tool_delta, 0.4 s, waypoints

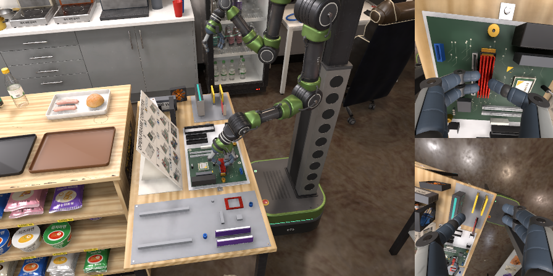R 5 773 1653, 0 100 0, 86 0 50, 65, tips 0 -42 145, 12 40 146, -12 40 146. L 25 1028 1003, -1 100 1, -99 0 -12, 12, tips 0 15 129, 12 -14 131, -12 -14 131. Base. Camera 1068, -3 65 76, 100 4 0

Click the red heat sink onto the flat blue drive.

R500500500500500500501t500500500i500500500m500500500 L501502505498500499488t500495498i500505498m500504498 B500500500
